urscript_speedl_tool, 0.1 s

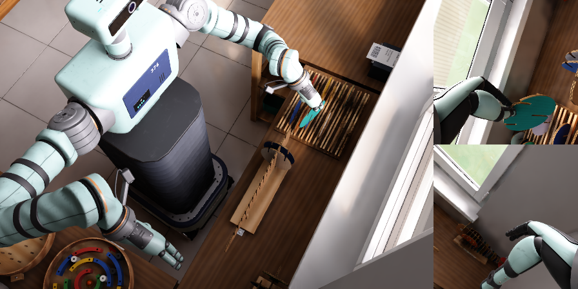R -168 812 141, 0 100 0, 82 0 -58, 81, tips 13 -10 103, 18 89 104, 3 90 105. L 220 1091 602, 24 95 20, -68 2 74, 0, tips 13 -34 105, 14 -47 106, 5 -37 59. Base. Camera 2091, -6 91 41, 100 7 0

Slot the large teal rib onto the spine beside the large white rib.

speedl(in_tool([0.000, 0.000, 0.000, 0.00, 0.00, 0.00]), a=5) # right
rq_move(0) # right
set_thumb([0.000, 0.000, 0.000]) # right
set_index([0.000, 0.000, 0.000]) # right
set_middle([0.000, 0.000, 0.000]) # right
speedl(in_tool([0.066, -0.009, -0.095, 0.26, 0.03, 0.65]), a=5) # left
rq_move(255) # left
set_thumb([0.000, 0.000, 0.000]) # left
set_index([0.000, 0.000, 0.000]) # left
set_middle([0.000, 0.000, 0.000]) # left
set_base([0.000, 0.000, 0.00])
